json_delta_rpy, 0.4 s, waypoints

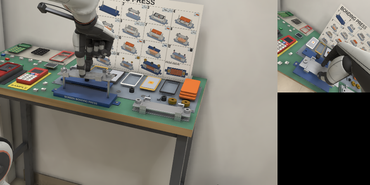R 554 -5 101, 0 5 -100, 100 6 1, 13, tips 21 41 177, 22 87 178, 10 64 89, -15 60 80, -31 59 72. Base. Camera -388 -464 523, 87 25 -43, 32 -94 9

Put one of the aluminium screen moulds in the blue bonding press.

{"arm": {"position": {"x": -0.4, "y": 0.0, "z": -4.4}, "rotation": {"roll": -0.1, "pitch": 0.0, "yaw": 0.1}, "grip": 0.00, "thumb": {"thumb_x": 2.9, "thumb_y": 31.9, "thumb_z": -10.6}, "index": {"index_x": 4.7, "index_y": -27.6, "index_z": -10.7}, "middle": {"middle_x": -0.1, "middle_y": 0.1, "middle_z": 0.0}, "ring": {"ring_x": 0.0, "ring_y": -0.4, "ring_z": 0.6}, "little": {"little_x": 0.6, "little_y": 0.0, "little_z": -0.2}}, "base": {"forward": -0.2, "left": 0.2, "turn_left": 0.0}}
